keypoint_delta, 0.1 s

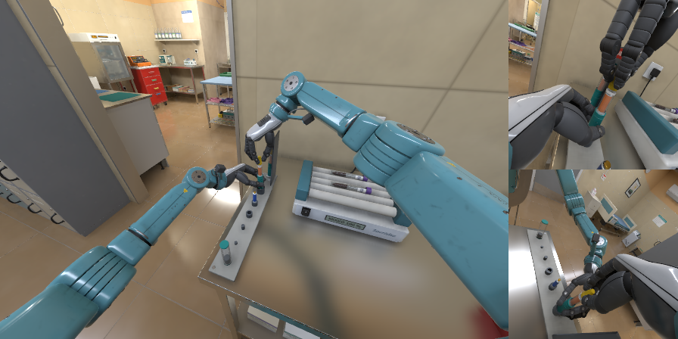R 16 293 455, 0 100 0, -97 0 -23, 6, tips 15 33 124, 24 54 126, 7 55 126. L 25 390 455, 90 42 -13, -15 0 -99, 11, tips 16 -33 123, 21 -57 125, 5 -61 125. Base. Head -10 36. Camera 449, 0 59 80, 100 0 0

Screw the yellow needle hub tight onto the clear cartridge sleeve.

R500500500495500498507500502t501508498i499499499m499497498 L495500501502501511498501489t499493498i500504499m500508496 B500500500
